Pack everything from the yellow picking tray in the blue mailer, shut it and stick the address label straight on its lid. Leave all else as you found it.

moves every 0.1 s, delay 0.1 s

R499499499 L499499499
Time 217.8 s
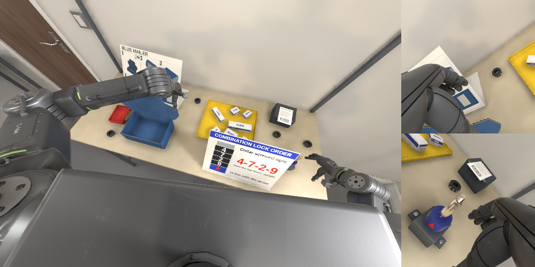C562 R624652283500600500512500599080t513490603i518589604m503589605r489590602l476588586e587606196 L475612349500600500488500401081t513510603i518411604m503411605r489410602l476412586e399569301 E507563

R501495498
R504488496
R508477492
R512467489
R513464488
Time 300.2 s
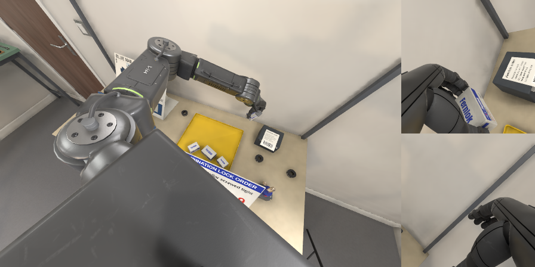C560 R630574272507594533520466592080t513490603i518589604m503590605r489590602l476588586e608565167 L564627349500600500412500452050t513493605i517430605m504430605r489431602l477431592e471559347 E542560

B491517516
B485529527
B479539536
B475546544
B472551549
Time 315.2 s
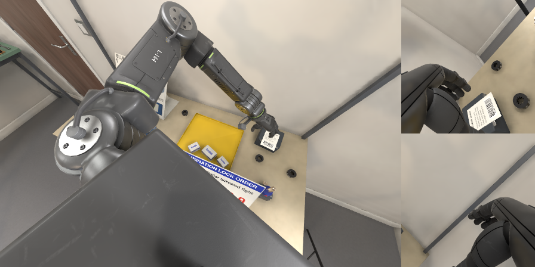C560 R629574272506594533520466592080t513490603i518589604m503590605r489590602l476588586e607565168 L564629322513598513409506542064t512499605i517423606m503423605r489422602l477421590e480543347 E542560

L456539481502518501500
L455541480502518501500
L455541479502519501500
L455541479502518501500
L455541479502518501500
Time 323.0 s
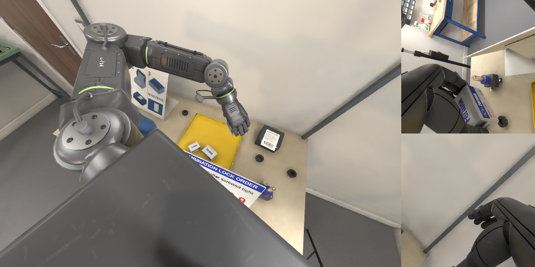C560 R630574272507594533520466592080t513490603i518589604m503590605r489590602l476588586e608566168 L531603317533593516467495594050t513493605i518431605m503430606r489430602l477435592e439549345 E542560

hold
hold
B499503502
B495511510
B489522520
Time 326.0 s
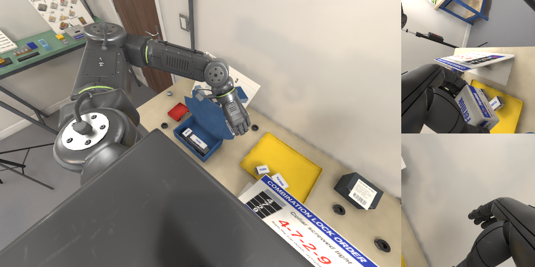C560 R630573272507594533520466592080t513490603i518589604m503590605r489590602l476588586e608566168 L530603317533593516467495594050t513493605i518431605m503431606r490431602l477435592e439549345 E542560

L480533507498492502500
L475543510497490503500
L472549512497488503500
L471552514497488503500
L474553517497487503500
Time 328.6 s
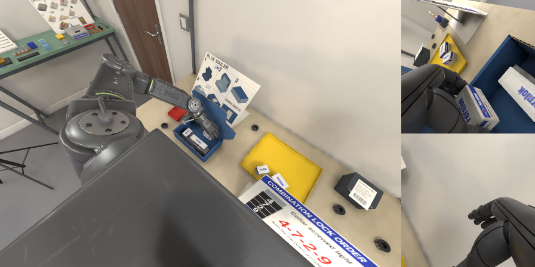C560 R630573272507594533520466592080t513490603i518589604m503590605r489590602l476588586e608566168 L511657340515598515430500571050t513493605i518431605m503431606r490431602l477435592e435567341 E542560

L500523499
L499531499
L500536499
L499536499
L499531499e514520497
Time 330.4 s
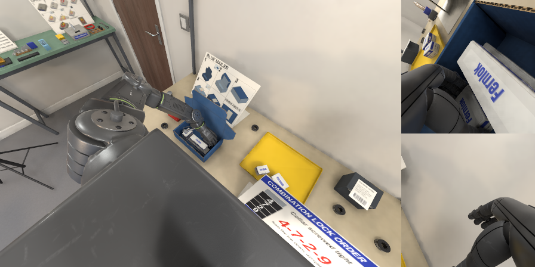C560 R630573272507594533520466592080t513490603i518589604m503590605r489590602l476588586e608566168 L511678340515598515430500571054t514496605i518429605m503429606r490429602l477433592e442580338 E542560

Lt500504500i500496500m500495500r500495500l500494500
Lt499502500l501493500
Lt499500500i500498500
hold
Ll500497499
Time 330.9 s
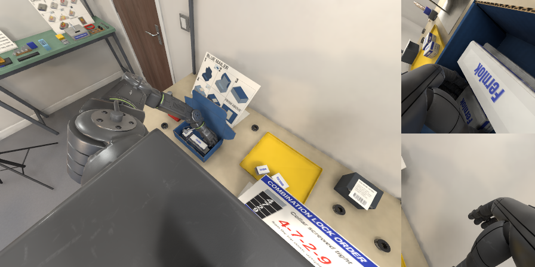C560 R630573272507594533520466592080t513490603i518589604m503590605r489590602l476588586e608566168 L511678340515598515430500571061t513498605i518424605m503424606r490424602l477423591e442580338 E542560

hold
L499493500
L499482499
L499468500
L500456499
L499447499500501500500
L500443498e482464504
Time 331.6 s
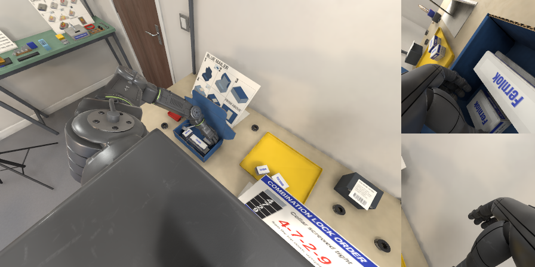C560 R630573272507594533520466592080t513490603i518589604m503590605r489590602l476588586e608566168 L511665340515598515430500571061t513498605i518424605m503424606r490424602l477422591e437571340 E542560

L500439495499502500500e482465502
L501435491499504501500
L501433488499505501500
L500431486499505500500
L499431484500504500500
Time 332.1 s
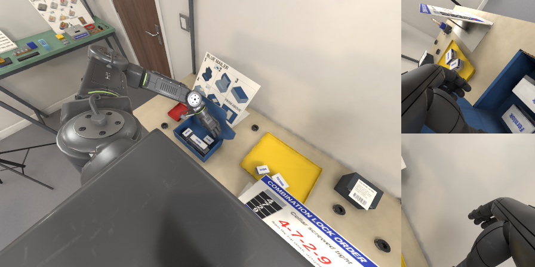C560 R630574272507594533520466592080t513490603i518589604m503590605r489590602l476588586e608566168 L512641337515598514433500574061t513498605i518424605m503424606r490424602l477422591e428558339 E542560

L498431483501503500500
L496432481501501500500
L494433479501499500500
L493439478500497500500
L492449479498495500500
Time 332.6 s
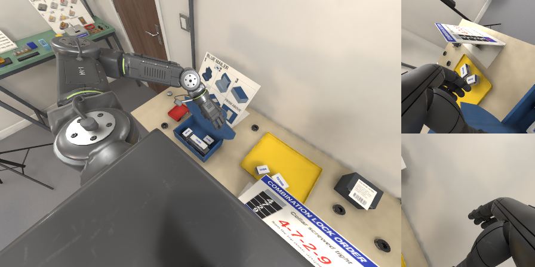C560 R630574272506594533520466592080t513490603i518589604m503590605r489590602l476588586e608566168 L511612330516597516434499575061t513498605i518424605m503424606r490424602l477422591e418550334 E542560

L493464483498495500500
L495480490
hold
hold
L500499499
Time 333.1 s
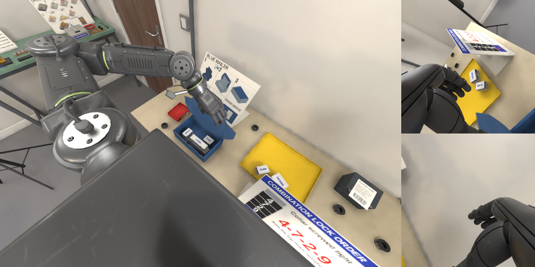C560 R630574273507594533520466592080t513490603i518589604m503590605r489590602l476588586e608566168 L509600325515598515431500572061t513498605i518424605m503424606r490424602l477422591e414549331 E542560

hold
hold
B503494495
B508483485
B513471475
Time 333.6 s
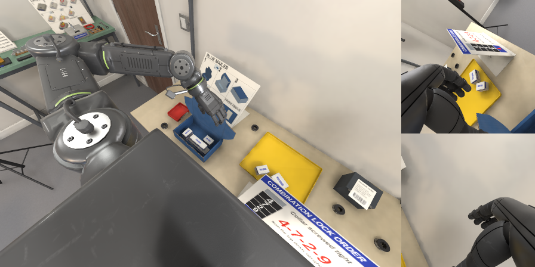C560 R630573272507594533520466592080t513490603i518589604m503590605r489590602l476588586e611566166 L509600325516598515431501572061t513498605i518424605m503424606r490424602l477422591e419549331 E542560

B517461467
B521452460
L504499497500500501500 B523446454
B524443451
B524443451
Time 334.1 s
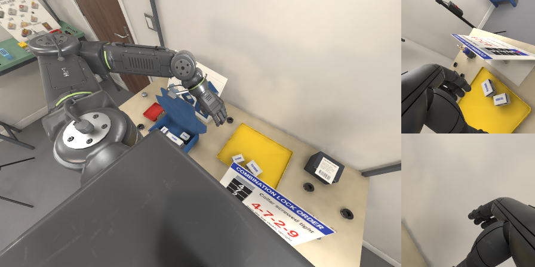C560 R630574272506594533520466592080t513490603i518589604m503590605r489590602l476588586e610566164 L509600324515598514431500572061t513498605i518424605m503424606r490424602l477422591e420549332 E542560

B523446454
B521451458
B518458464
B515468472
B510479482
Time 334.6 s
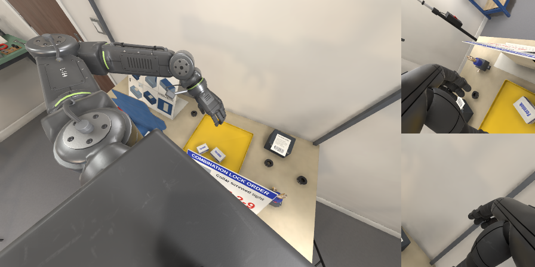C559 R629574272506594534520466592080t513490603i518589604m503590605r489590602l476588586e607565167 L508600325515598515431499572061t513498605i518424605m503424606r490424602l477422591e415549332 E542560

B504491492
hold
hold
hold
hold
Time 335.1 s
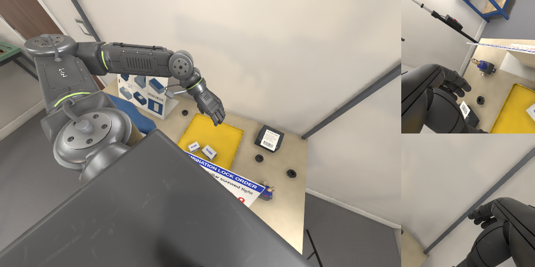C560 R630573272507594533520466592080t513490603i518589604m503590605r489590602l476588586e610566167 L509600325515598514431500572061t513498605i518424605m503424606r490424602l477422591e416549331 E542560

hold
hold
hold
hold
hold
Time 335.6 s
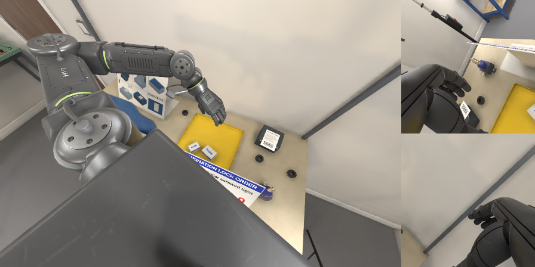C560 R630574272506594533520466592080t513490603i518589604m503590605r489590602l476588586e608566168 L509600325515598515431500572061t513498605i518424605m503424606r490424602l477422591e414549332 E542560

hold
hold
hold
L501511498t500502500i500497500m500498500r500497500l500498499
L500527497t500508500i500492500m500492500r500492500l499494497
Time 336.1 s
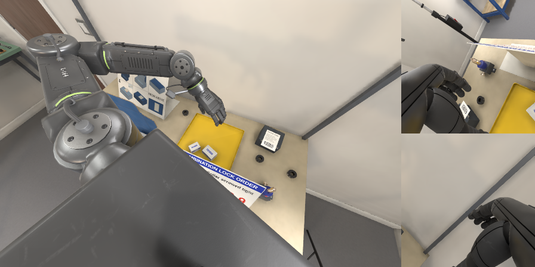C560 R630574272507594533520466592080t513490603i518589604m503590605r489590602l476588586e608566168 L509601325515598514431500572062t513498605i518423605m503423606r490423602l477422590e415549332 E542560

L501545496t500513499i500490500m500487500r500489500l499490495
L502558495
L502565494i500495499r500495500l500496498
L502567494r500497500
L502568494
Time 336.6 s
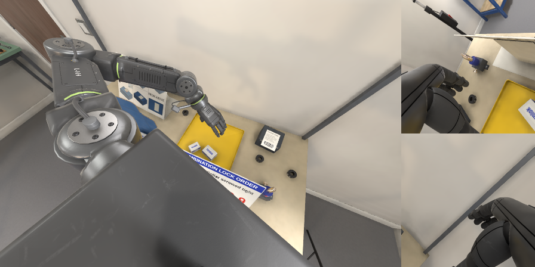C560 R630573272507594533520466592080t513490603i518589604m503590605r489590602l476588586e608566168 L510625323515598514430500572081t513510603i518412605m503411606r490411602l476412586e421554335 E542560

L502568493e527522513
L502568493e531524513
L502567494
L502559495
L501549496
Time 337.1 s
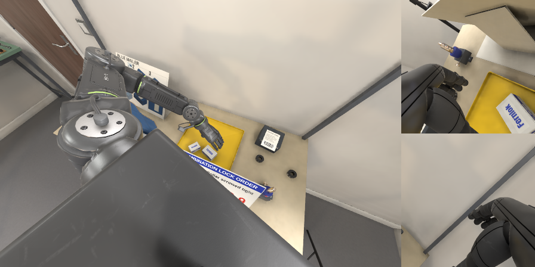C560 R630573272507594533520466592080t513490603i518589604m503590605r489590602l476588586e608566168 L512653321515598514431500572081t513511603i518411604m503410606r490410602l476412586e432565340 E542560

L500531497
hold
hold
hold
hold
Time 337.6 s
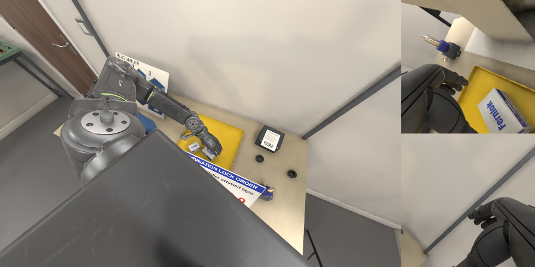C560 R630573272507594533520466592080t513490603i518589604m503590605r489590602l476588586e608566168 L512661320515598514431500572081t513511603i518411604m503410606r490410602l476412586e436569340 E542560

hold
L500507499
L500516499
L499526499
L499532499
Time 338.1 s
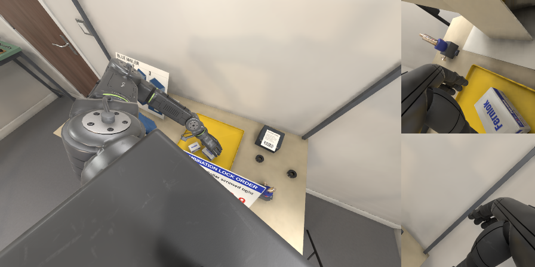C560 R630573272507594533520466592080t513490603i518589604m503590605r489590602l476588586e608566168 L512666320515598514431500572081t513511603i518411604m503410606r490410602l476412586e438572340 E542560

L499533499
L498531499
L499523500
L499516499
L499509500
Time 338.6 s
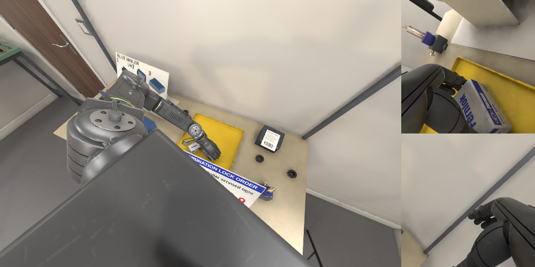C560 R630573272507594533520466592080t513490603i518589604m503590605r489590602l476588586e608566168 L512677320515598514431500572081t513511603i518411604m503410606r490410602l476412586e441580338 E542560

hold
hold
L499500499
hold
hold
Lt500499501
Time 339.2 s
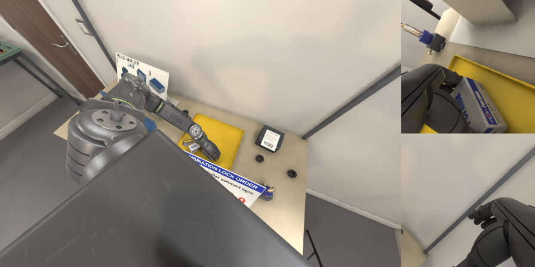C560 R630573272507594533520466592080t513490603i518589604m503590605r489590602l476588586e608566168 L512678320515598514431500572081t512511603i518410604m503410606r490410602l476412586e441581338 E542560

hold
Li499501501
L499500499500501500500t501496502
hold
Lt501496502
L499500499t501497501
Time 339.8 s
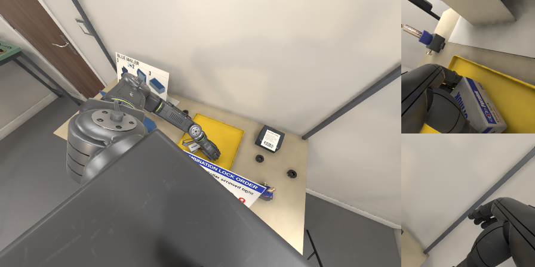C560 R630573272507594533520466592080t513490603i518589604m503590605r489590602l476588586e608566168 L512678320515598514431500573081t512511603i517411604m503410606r490410602l476412586e441581338 E542560

hold
Li501501500
hold
Lt501500500i501504502m500505500r500505500l500503502
hold
Lt500501500i500503501r500505500l500503502
Li500502501m500504500r500505500l500504502
Lm500504500r500505500
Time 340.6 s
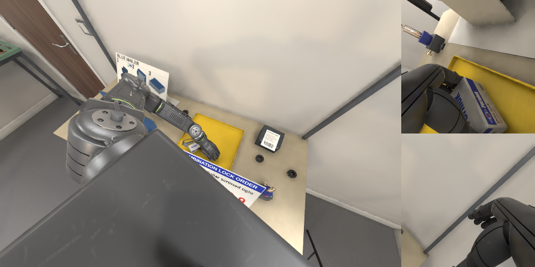C560 R630573272507594533520466592080t513490603i518589604m503590605r489590602l476588586e608566168 L512678320515598514431500573081t512512603i518412605m503417606r490418602l476417589e441581338 E542560

L499500500m500504500r500505500l500503502
Lm500504500r499505500l500503501
Li499500500m500504500r499500500l500504501
L499494500t500497501m500499500r500501500l500499500
L499484500t500490503i500504501m500501500e499486506
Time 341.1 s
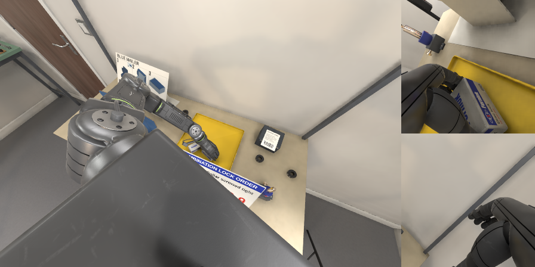C560 R630573272507594533520466592080t513490603i518589604m503590605r489590602l476588586e608566168 L512678320515598514431500573081t513512603i517411604m503420606r489420602l477423591e441581338 E542560

L499471500t500483504i500508503m500503500r500503500e496477509
L499459500t500478504i500512503m500508500l500499500e491470509
L499450500500501500500m500508499r500503501l500501500e485468506
L499445500500503500500t500487501i500507501m500506499r500503500l500502501e481468503
L498441502501506500500i500504500r500503500l500502501
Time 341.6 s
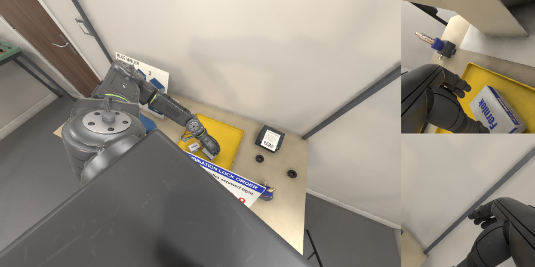C560 R630573272507594533520466592080t513490603i518589604m503590605r489590602l476588586e608566168 L511661320515598515432500573050t513489607i517424608m503427605r489424602l477422590e436569341 E542560

L497439503501509499500t500513497i500494498m500504501r500504500l500508501
L497437505501511499500i500494498m500505501r500505500l500505501
L497436505501512499500t500512497i500496498r500505500l500505500
L497436506501513500500t500502499i500501499m500505500r500505500l500505500
L497436506501513500500t500497500i500503500m500505500r500505500
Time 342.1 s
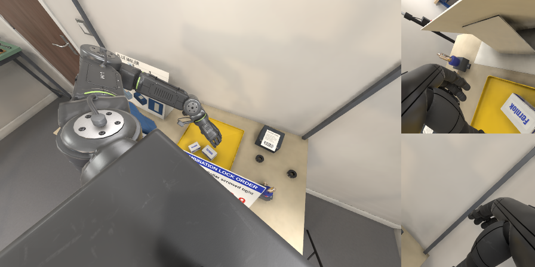C560 R630573272507594533520466592080t513490603i518589604m503590605r489590602l476588586e608566168 L511635323519597514443499582060t513500604i517421605m503433606r489430602l477431592e426558338 E542560

L497436506501513500500t500495500i500505500m500505500r500505500l500505500
L497436506501513499500i500505500m500505500r500505500l500505500
L496435506501513499500t500496500i500504500m500505500r500505500l500505500
L496435506501513499500t500495500i500505500m500506500r500505500l500505500
L497440506501512499500t500495500i500505500m500506500r500505500l500505500e499485500
